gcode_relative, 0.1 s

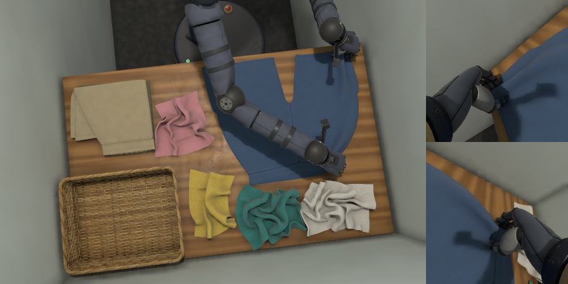R 721 -323 16, 2 1 -100, 94 35 2, 38, tips 15 23 124, 21 75 125, 4 77 125, -13 79 122, -27 82 110. L 537 38 16, 2 1 -100, -78 -63 -2, 36, tips 15 -24 124, 21 -75 125, 4 -76 125, -13 -80 122, -28 -83 110. Base. Camera 405 -614 1169, -6 8 -100, 80 59 0

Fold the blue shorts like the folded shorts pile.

T1 G91 G1 X-0.5 Y0.1 Z-0.6 A0.0 B0.0 C0.0 S54.0
T1 M100 (thumb) -0.8 2.1 0.4
T1 M100 (index) 1.0 -2.6 0.4
T1 M100 (middle) -0.1 -3.4 1.0
T1 M100 (ring) 0.0 -3.5 0.0
T1 M100 (little) 0.3 -3.9 0.4
T2 G91 G1 X-0.9 Y-0.4 Z0.5 A0.0 B0.0 C0.0 S60.4
T2 M100 (thumb) 0.0 -1.5 0.6
T2 M100 (index) 0.0 2.8 0.4
T2 M100 (middle) 0.0 4.0 0.1
T2 M100 (ring) 0.0 4.7 0.9
T2 M100 (little) 0.1 3.7 0.1
